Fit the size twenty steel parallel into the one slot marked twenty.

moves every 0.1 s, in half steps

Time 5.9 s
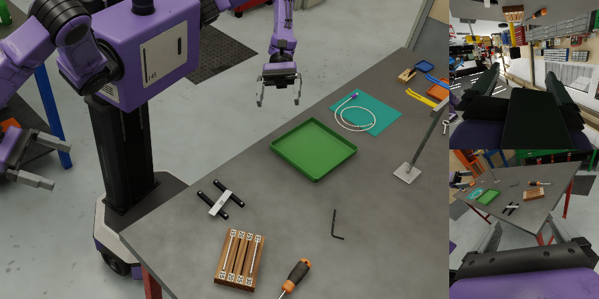C545 R420680411593536493488512401094e426605443 L549682481488525404594472481094e554648615

hold
Re489494508
Re474484521
Re457476533
Re448474542
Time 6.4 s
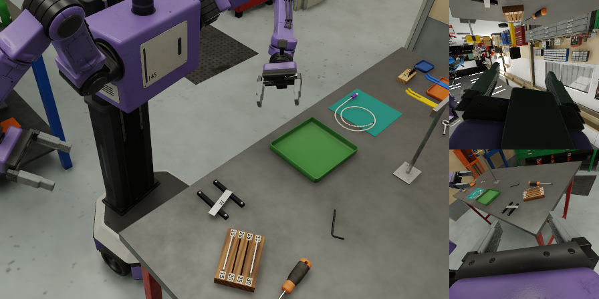C545 R420680411593536493488512402094e423603445 L549682481488525404594472481094e554648615

R499498502500500500460e445474544
R513506504498496504460
R535516510494488508460e531500500
R564532516491478513481e583514481
R588544521489470519500e607522481
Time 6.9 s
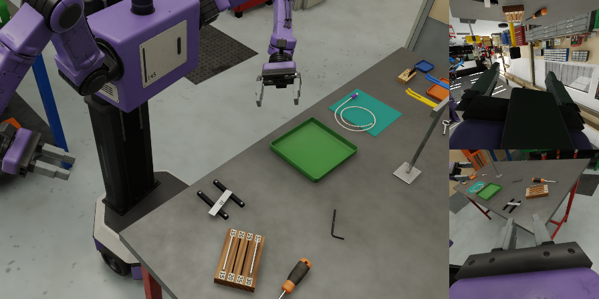C545 R427683413591541500496508400035e422601449 L548682481488525404594472481094e554648615

R601552525485466522500e614522495
R604554529485464522500e615524512
R603554530485462522500e611526523
R604554529485462522500e600524536
R605554527485462522500
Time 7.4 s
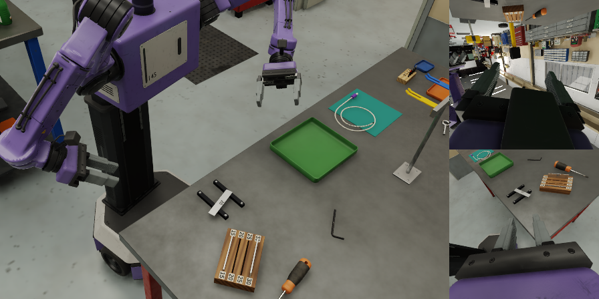C545 R447693418582554517520500402035e447606451 L549682481488525404594472481094e554648615

R603554526482464523500
R602554528484464523500
R602554528482462523500
R603554526485462522500e549518555
R602554523485462522500e525506545
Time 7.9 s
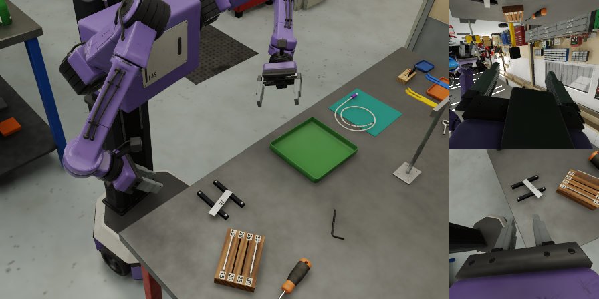C545 R472707425563571532550495414035e464612463 L549683481488525404594472481094e554648615

R603552522485464522500e507496535
R601550521483464521500e507498526
R603550522483464521500e507502517
R603550522483462521500e510506507
R604550520483462521500e512512497
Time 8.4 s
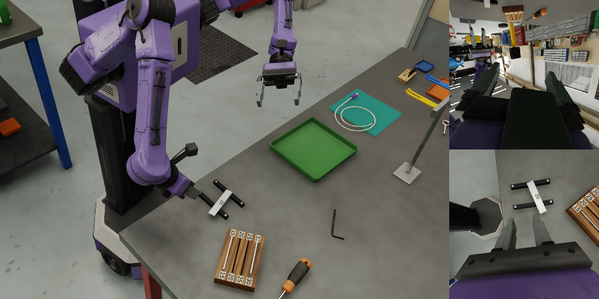C545 R494719430539584538573496432035e466613468 L549683481488525404594472481094e554648615

R602550519483462521500e519518489
R592544516484468519500e520522487
R575536515487474514500e517522488
R549522509491484509500e512516493
Re506508496
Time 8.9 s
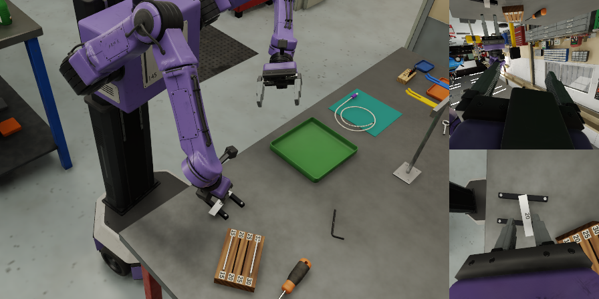C545 R510727433522591536586500448035e470617465 L549683481488525404594472481094e554648615

R506502501
hold
hold
R500500500
R504510502e497500488
R505524507e494504477
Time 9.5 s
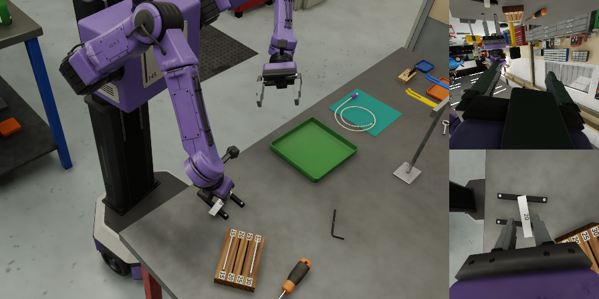C545 R511727433521591535586500449035e471618465 L549682481488525404594472481094e554648615

R508536511e493508468
R509542513e496510467
R509538513e502512477
R508534515e507514486
R507528512
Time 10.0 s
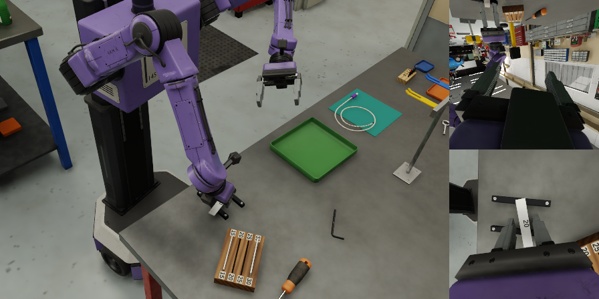C545 R513735436521591536586500449035e470620459 L549682481488525404594472481094e554648615

R505520509
R503514504
hold
hold
R500500500
hold
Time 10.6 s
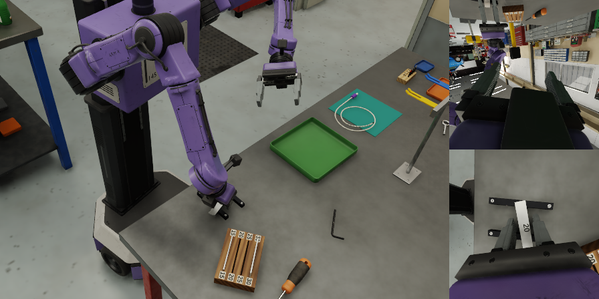C545 R514738437521591535586500449035e471622458 L549682481488525404594472481094e554648615

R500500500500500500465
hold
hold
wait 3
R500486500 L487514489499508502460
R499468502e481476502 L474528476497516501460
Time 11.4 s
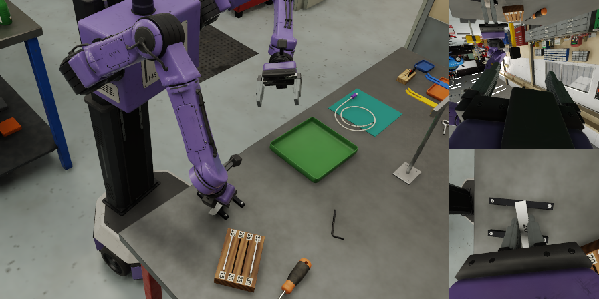C545 R514738437521591535586500449019e471622458 L548683481487525404594472480088e555649615

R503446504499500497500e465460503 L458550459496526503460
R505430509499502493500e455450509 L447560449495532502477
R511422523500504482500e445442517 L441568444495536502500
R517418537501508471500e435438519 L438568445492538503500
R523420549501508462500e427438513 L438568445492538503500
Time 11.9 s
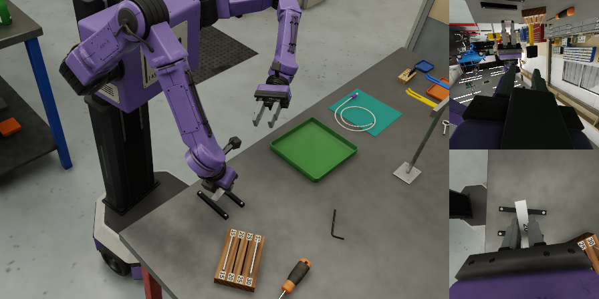C545 R515724440530589534584492447019e462611461 L538695470465522409587473460035e562660601

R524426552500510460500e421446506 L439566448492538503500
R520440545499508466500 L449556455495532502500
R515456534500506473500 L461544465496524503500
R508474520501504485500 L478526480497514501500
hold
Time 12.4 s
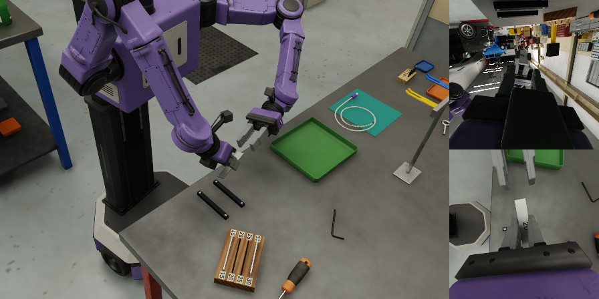C545 R519712449551580531577473442019e448602462 L528706462446517418577473443035e565669585

hold
L500500500
hold
L497500496
L491504487
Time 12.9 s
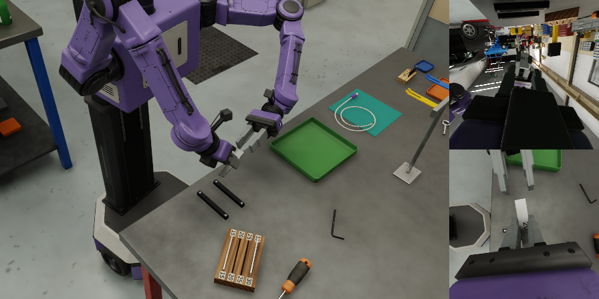C545 R520711449553579531576472442019e447602462 L527707461444517419576472442035e565670584

L482508473501502498500
L477510464
L477508464
L485506477
hold
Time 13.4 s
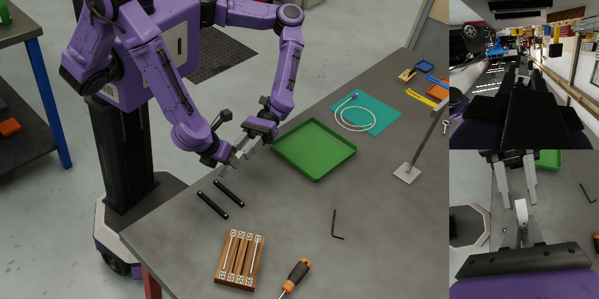C545 R520711449553579531576472442019e447602462 L523709455444518419576472441035e565671577

hold
hold
hold
L498500499500500500465
hold
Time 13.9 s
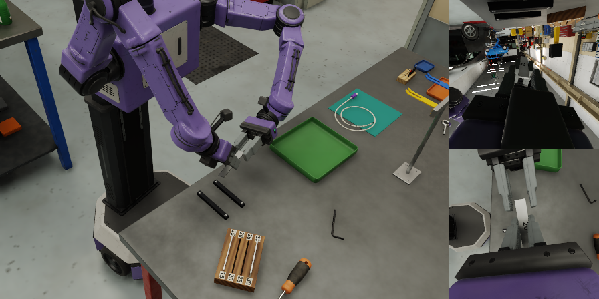C545 R520711449553579531576472442019e447602462 L523709455444518419576472441035e565671577

hold
hold
hold
hold
R500500500500500500513
hold
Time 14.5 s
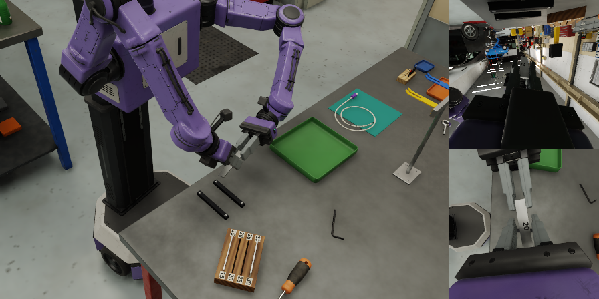C545 R520711449553579531576472442032e447602462 L523709455444518419576472441019e565671577

hold
hold
Re487500480
Re466504450
Re449510426
Re442516418
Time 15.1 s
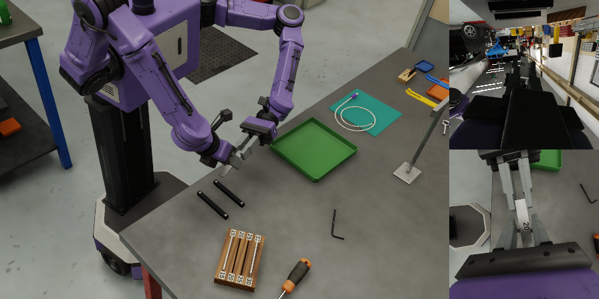C545 R520711449552579531576472442032e443603455 L523709455444518419576472441019e565671577

Re447522423
Re451524432
Re457528439
Re460528445
R500498500e464530451
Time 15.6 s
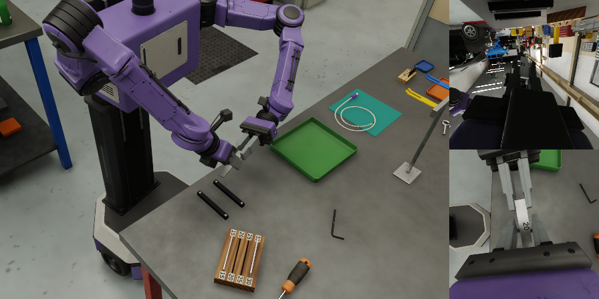C545 R520711449553579531576472442032e432608440 L523709455444518419576472441019e565671577

Re468530456
Re469530458
Re473530460
Re472532462
Re474536463
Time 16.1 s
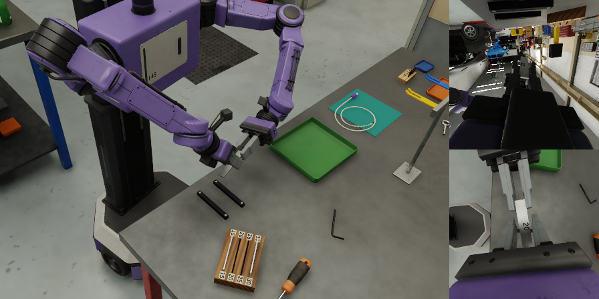C545 R520711449553579531576472442032e426614431 L523709455444518419576472441019e565671577

Re474538463
Re474542463
Re476538468 L500498500497502496500
R497500496496502505500e490516488 L500500500485506477500
R495500496489504508500e507484512 L500498500468510456500
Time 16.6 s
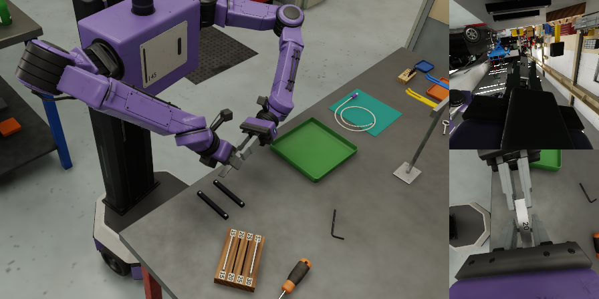C545 R519711449552580530576472441032e421622424 L523709454443518419574468441019e565671577

R493500492482506514500 L499500502450516429500
R491500491476508517500 L501498503438520412500
R490498488474510521500 L501500503430522401500
R489498486474510521500 L502500501429522399500
R489498486474510521500 L500500500429522399500
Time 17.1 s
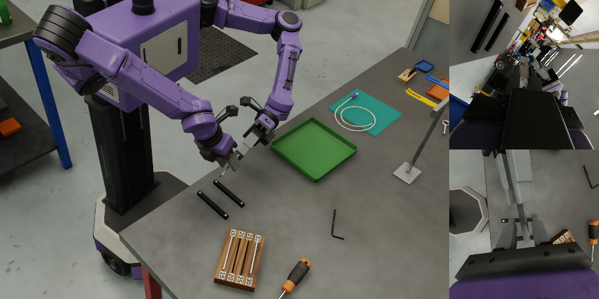C545 R518711447543589514576473441032e428610436 L523709455443518420526411462019e564677579

R489498486475510519500 L500498500432520402500
R490498488479508516500 L500498500442518418500e492538512
R493498492483506512500 L500498500455514438500
L500500500476508464500
L498500499488504483500
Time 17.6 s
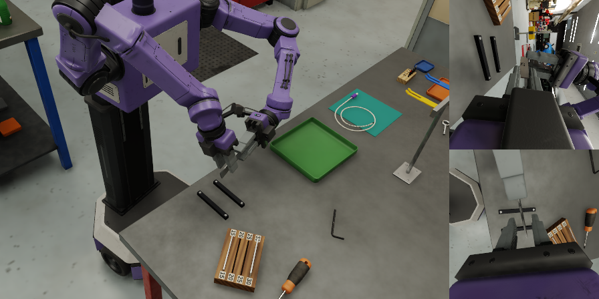C545 R516711445533594498576472441032e435603449 L523709455444518419467405502019e563684581

hold
hold
hold
R499500502500500500468
hold
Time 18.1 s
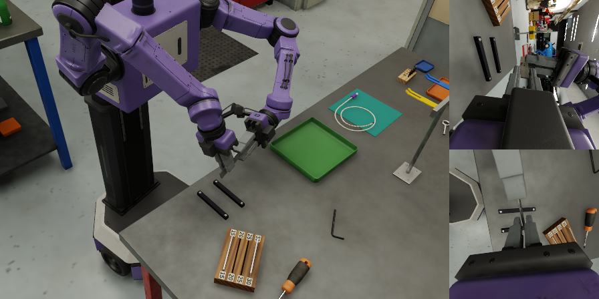C545 R516711445533594498576472441002e435603449 L523709455444518419467406502019e563684581

L500500500
hold
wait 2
L500500500500500500521
hold
hold
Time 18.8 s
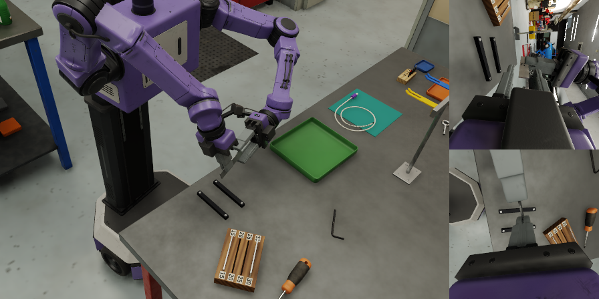C545 R516711445533594498576472441002e435603450 L523709455443518419467406502040e563684581

hold
R500498500 L503498504
L514494520
R501500494499500502500 L528490543
R503504475500496504500 L545484571
R507506450500490509500e499530448 L552480590
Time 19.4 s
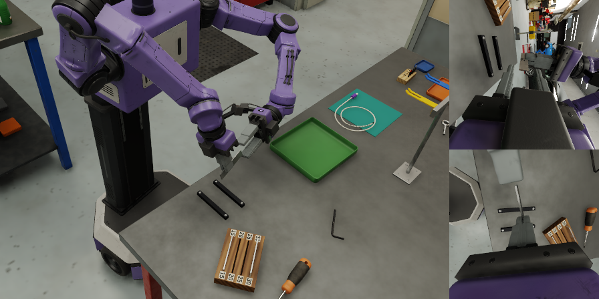C545 R516711444532595498576473441002e436603449 L526708459444518419467406502040e563683587

R508512419500484513500 L550478602
R511514396499478515500 L538480599
R510518385500476518500 L522486569
R511516383500476518500 L509492536
R512516384500478518500
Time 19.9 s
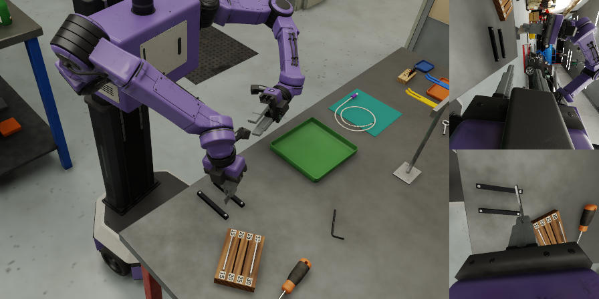C545 R518714423521598503587483454002e437615433 L534704478444518419466406502040e560678605

R513516382498478517500e532566453
R513516382498476517500
R512516385498476517500
R512520390499478515500
R511526401497480514500
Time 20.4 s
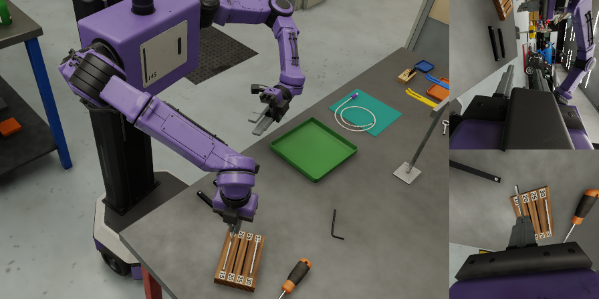C545 R520717397507600506595495470002e446630425 L534704478444518419467406502040e560678605

R507538430497486510500
R504546460497492505500
R503546486
R502534496
R503520499500500500500
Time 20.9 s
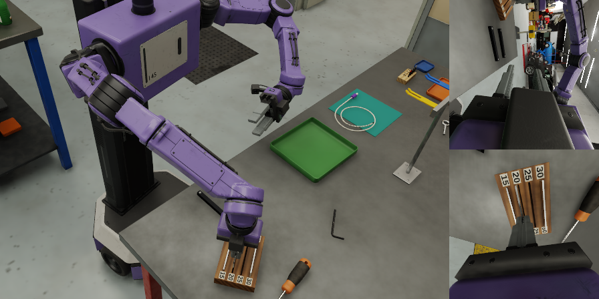C545 R521726387502600505597500477002e453640423 L534704478443518419467406502040e560678605

R500508500
hold
hold
hold
hold
R500504500
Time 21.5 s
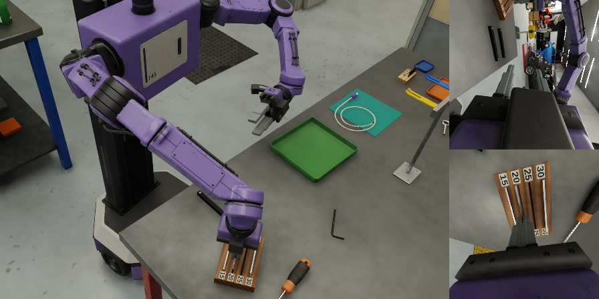C545 R521727387501600505597500477002e453641423 L534704478443518419467406502040e560678605

R499510502
R499514502
R499512502
R500510500
R500508500
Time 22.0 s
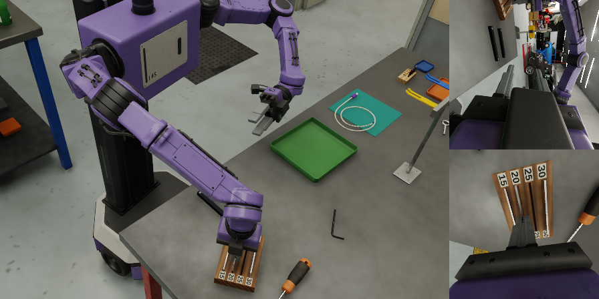C545 R521730387501600505597500477002e454642423 L534704478443518420467406502040e560678605

R498508499
hold
hold
R501502498
R502502496
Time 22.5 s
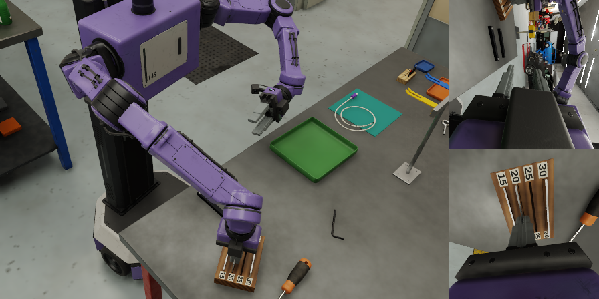C545 R521731387501600505597500477002e454643423 L534704478443518420467406502040e560678605

R500504496499498502500
R499502497497498501500
R498504499495500502500
R499504502493500501500e497496501
R499504502493500501500
